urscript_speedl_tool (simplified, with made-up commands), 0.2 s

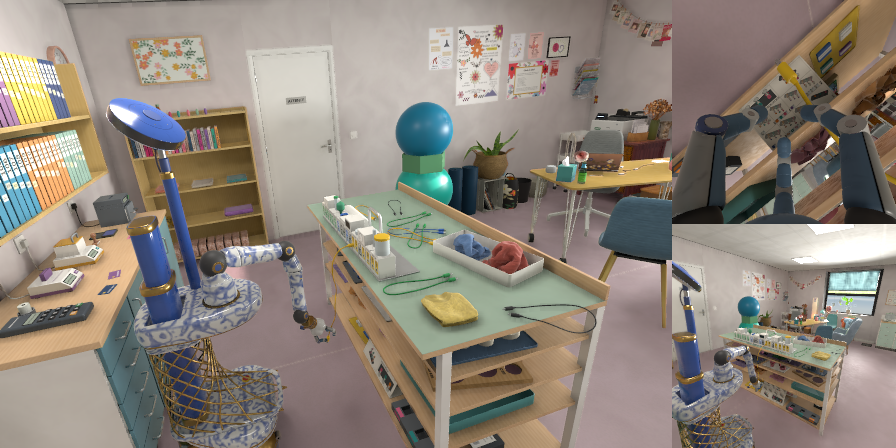R -142 1225 1567, 45 79 40, 59 -61 53, 44, tips 0 -30 147, 26 15 147, -26 15 147. Base. Camera 1660, -3 36 93, 100 8 0

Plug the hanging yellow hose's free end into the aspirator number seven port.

speedl(in_tool([-0.002, 0.000, 0.014, 0.07, 0.03, 0.00]), a=5)
rq_move(176)
set_thumb([0.000, 0.000, 0.000])
set_index([0.000, 0.000, 0.000])
set_middle([0.000, 0.000, 0.000])
set_base([0.000, 0.000, 0.00])
